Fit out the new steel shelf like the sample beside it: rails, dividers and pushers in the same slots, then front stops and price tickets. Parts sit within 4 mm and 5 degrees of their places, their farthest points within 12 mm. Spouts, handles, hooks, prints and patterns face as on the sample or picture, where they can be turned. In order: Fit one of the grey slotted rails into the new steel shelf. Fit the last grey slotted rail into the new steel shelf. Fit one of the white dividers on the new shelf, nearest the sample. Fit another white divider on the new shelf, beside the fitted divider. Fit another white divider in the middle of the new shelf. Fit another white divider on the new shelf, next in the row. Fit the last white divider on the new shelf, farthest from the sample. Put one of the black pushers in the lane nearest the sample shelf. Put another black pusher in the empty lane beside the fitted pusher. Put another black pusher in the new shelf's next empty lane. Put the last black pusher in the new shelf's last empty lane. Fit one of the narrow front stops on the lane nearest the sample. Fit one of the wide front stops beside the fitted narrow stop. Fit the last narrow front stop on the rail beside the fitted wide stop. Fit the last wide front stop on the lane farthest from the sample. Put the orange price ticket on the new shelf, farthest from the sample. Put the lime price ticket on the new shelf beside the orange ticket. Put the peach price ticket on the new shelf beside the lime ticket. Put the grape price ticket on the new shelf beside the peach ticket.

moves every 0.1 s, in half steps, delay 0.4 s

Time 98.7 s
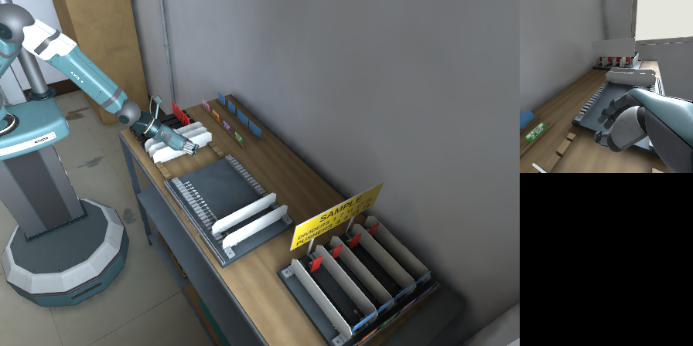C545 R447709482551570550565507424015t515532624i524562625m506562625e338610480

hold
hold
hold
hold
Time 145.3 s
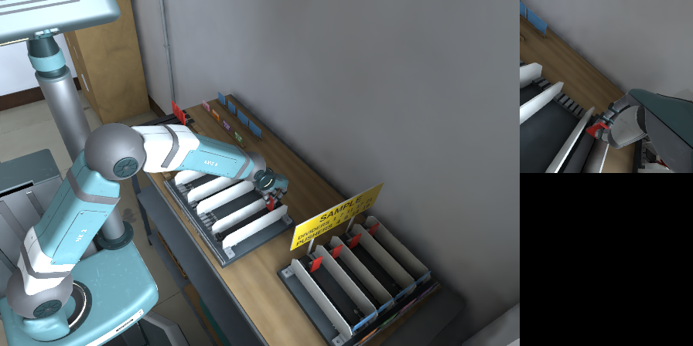C545 R518711423493600499583506555001t515538624i524553625m506554625e440609361

R502516501
R502518501
Rt502516494i498493497
R498508499
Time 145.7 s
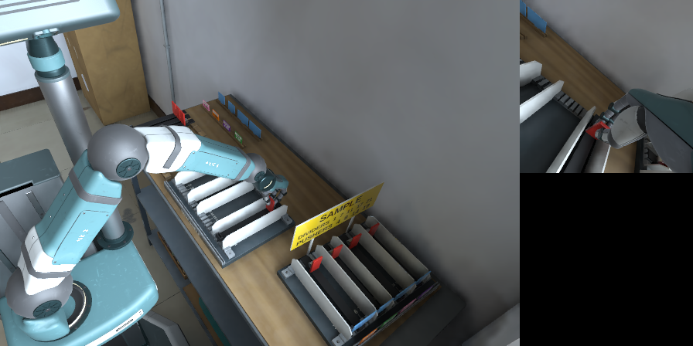C545 R518712424493600499583506555001t515538624i524553625m506554624e440609361

hold
hold
hold
R500506500t501508498i499496499m500497499
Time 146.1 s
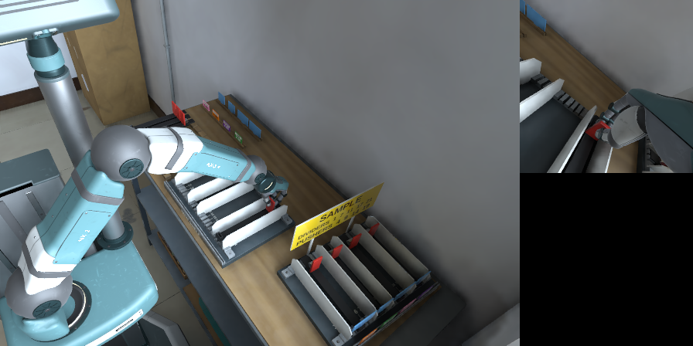C545 R518714424493600499583506555001t515538624i524553625m506554624e441610362

R500504500t500499500i500499500m500499500
R500502500t500498500i500502500m500502500
R500494500t500496500i500504500m500504500
R498464499t500495500i501509500m500507500
R495434496t500495500i500508500m500506500
R472438477t500498500i500505500m500504501
R446462459
R424490444
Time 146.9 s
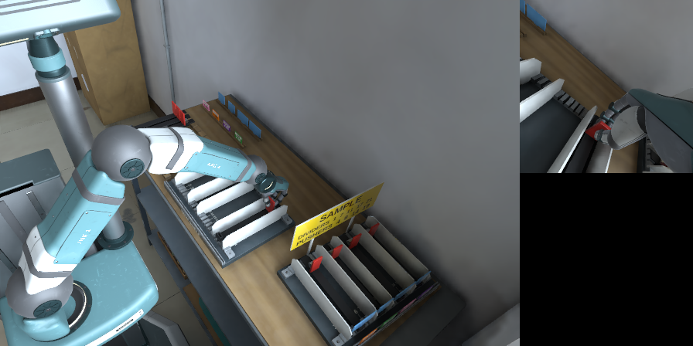C545 R519713424493600499583507555006t515535624i524555625m506556624e441610362

R415510436
R411522433
R412528434498498499500
R421542441498496496500
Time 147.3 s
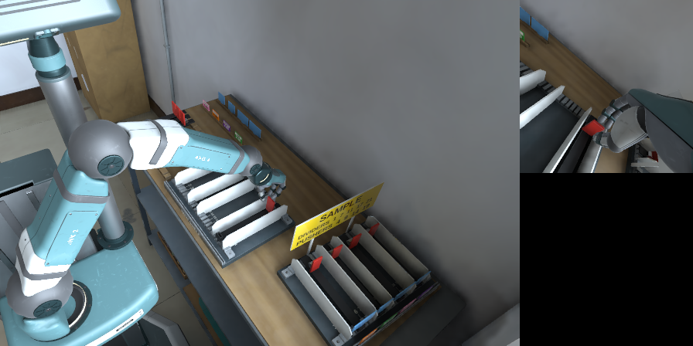C545 R511702418493600499583506555017t515531624i524563625m506562625e430601354

R438560452501494493500
R466564472501494493500
R488558490501494493500
R498548499
